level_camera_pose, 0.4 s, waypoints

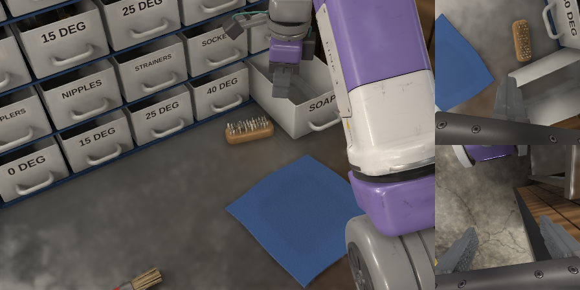R 493 519 332, 0 100 0, -49 0 87, 94. L 71 587 715, -6 100 3, 13 -2 99, 0. Camera 729, -5 71 71, 100 7 0
R623630333500600500451500587094 L518647429494600503513498599000

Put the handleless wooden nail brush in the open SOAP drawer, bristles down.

L512652430509599509502491600039
